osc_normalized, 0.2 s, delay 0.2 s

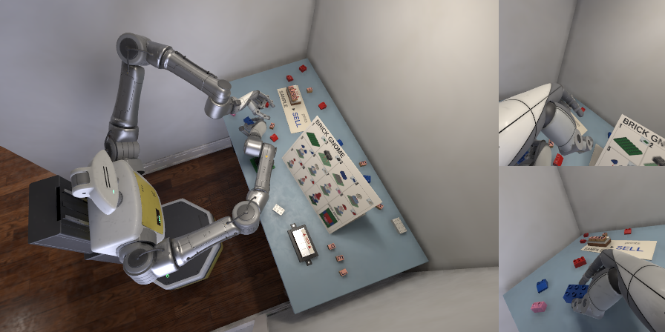R 651 318 824, -25 76 -60, 95 31 0, 15, tips 15 28 134, 16 71 135, 7 48 68, -11 47 60. L 703 186 1067, 65 -48 -58, -60 -80 -1, 27, tips 14 -21 134, 16 -80 135, 7 -47 80, -11 -43 71. Base. Camera 463 -411 1959, 8 40 -91, 95 -32 -5

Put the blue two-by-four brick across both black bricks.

[-0.009, -0.280, 0.019, 0.004, 0.010, -0.059, 0.99, 0.000, 0.001, 0.006, 0.000, 0.000, 0.000, 0.000, 0.000, 0.000, 0.000, 0.000, 0.000, 0.000, 0.000, 0.000, 0.000, 0.000, 0.000, 0.49, 0.000, 0.000, 0.000, 0.000, 0.000, 0.000, 0.000, 0.000, 0.000, 0.000, 0.000, 0.000, 0.000, 0.000, 0.000]
